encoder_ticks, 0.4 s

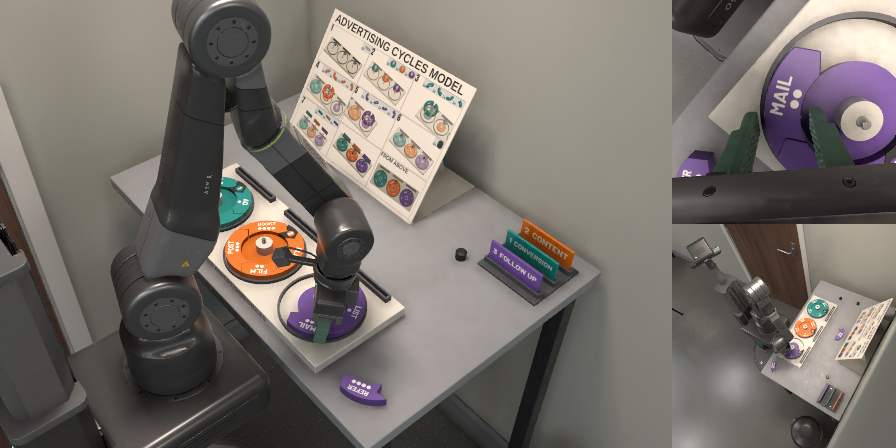R joints 17 26 123 7 40 -161, 284 -116 46, -12 12 -98, 67 75 1, 42. Torso joints 468. Base. Camera -210 -767 1040, 46 57 -68, 77 -63 0
2237,2349,3443,2129,2503,219,42,468,0,0,2048

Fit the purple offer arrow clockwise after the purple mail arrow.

2237,2300,3432,2122,2563,229,42,468,0,0,2048
